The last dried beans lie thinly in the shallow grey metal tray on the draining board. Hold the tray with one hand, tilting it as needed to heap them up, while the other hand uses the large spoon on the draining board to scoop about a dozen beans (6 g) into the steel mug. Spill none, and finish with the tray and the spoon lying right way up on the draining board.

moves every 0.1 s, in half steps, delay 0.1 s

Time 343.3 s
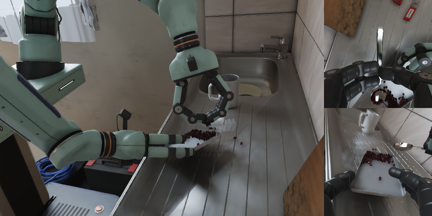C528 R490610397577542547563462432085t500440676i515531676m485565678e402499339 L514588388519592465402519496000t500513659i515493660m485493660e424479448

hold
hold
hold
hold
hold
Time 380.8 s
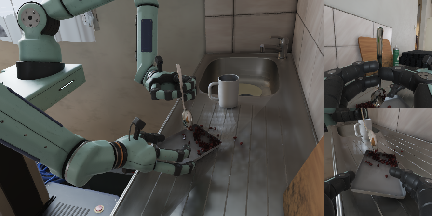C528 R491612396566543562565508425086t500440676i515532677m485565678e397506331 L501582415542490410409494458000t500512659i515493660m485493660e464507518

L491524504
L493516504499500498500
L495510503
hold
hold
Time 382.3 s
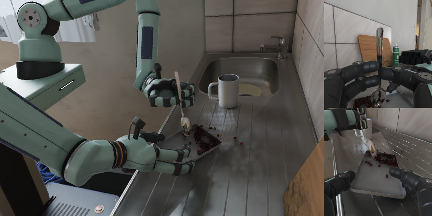C528 R491611396566543562565508425086t500440676i515532677m485565678e397506331 L500586415542488410409494458000t500512659i515493660m485493660e466513519

hold
hold
hold
hold
hold
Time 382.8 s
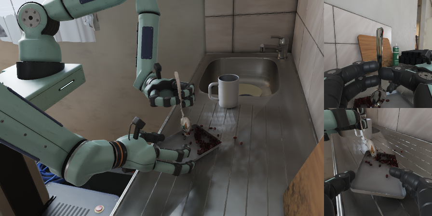C528 R491611396566543562565508425086t500440676i515532677m485565678e397506331 L500586415542488410409494458000t500512659i515493660m485493660e466513519

hold
hold
hold
L496506500
L494510501499500498500
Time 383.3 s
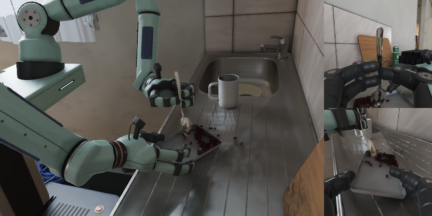C528 R491611396566543562565508425086t500440676i515532677m485565678e397506331 L500586415542488410409494458000t500512659i515493660m485493660e466513519

L492514502
L491514504499500498500
L490514503
L492512502497500499500
hold
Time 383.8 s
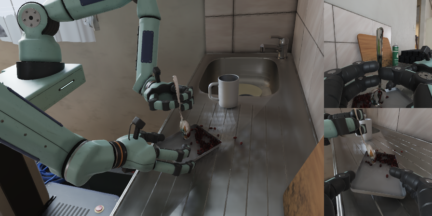C528 R491611396566543562565508425086t500440676i515532677m485565678e397506331 L498590415542487410409494458000t500512659i515493660m485493660e467518519

hold
hold
hold
hold
hold
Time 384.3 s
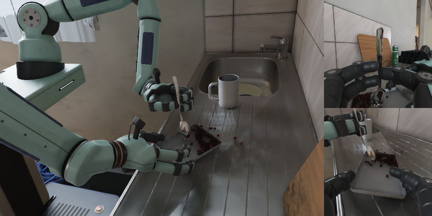C528 R491611396566543562565508425086t500440676i515532677m485565678e397506331 L499590415542486410409494458000t500512659i515493660m485493660e467518519

hold
L496504502
hold
L495504503
hold
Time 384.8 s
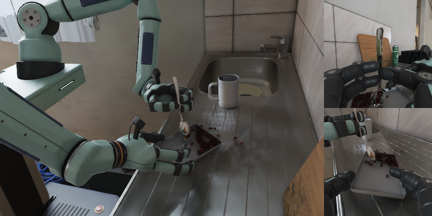C528 R491611396566543562565508425086t500440676i515532677m485565678e397506331 L499590416542486410409494458000t500512659i515493660m485493660e467519519

L496502500
hold
L496502500
hold
hold
